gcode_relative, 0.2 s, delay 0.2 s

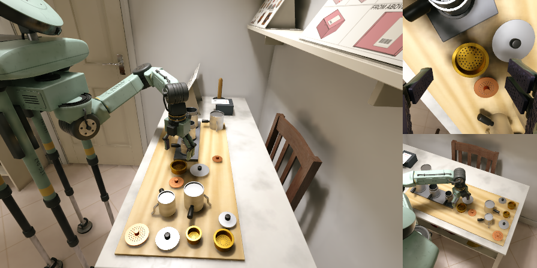R 619 22 102, 0 0 -100, 95 -32 -1, 99. Base. Camera 809 -613 584, -13 85 -52, 99 17 3

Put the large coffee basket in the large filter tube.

G91 G1 X-0.4 Y-0.4 Z-1.2
